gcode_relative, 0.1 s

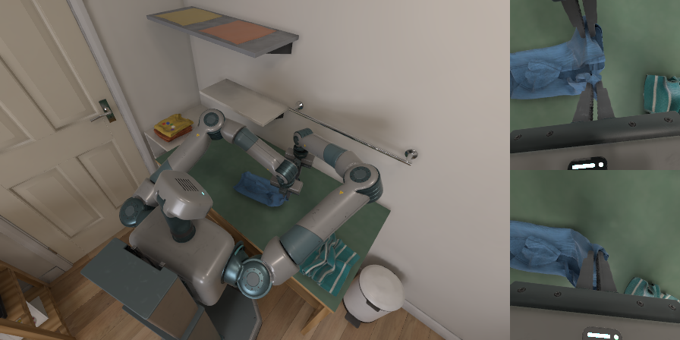R 623 -185 134, 0 0 -100, 1 -100 0, 7. L 506 -186 133, 33 0 -94, 1 -100 0, 8. Base. Camera -148 -332 995, 62 30 -73, 45 -89 2

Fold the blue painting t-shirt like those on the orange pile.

T1 G91 G1 X0.3 Y11.0 Z5.8 A-0.2 B-0.7 C0.0 S6.7
T2 G91 G1 X0.2 Y10.4 Z5.5 A-0.1 B-0.9 C0.0 S6.6
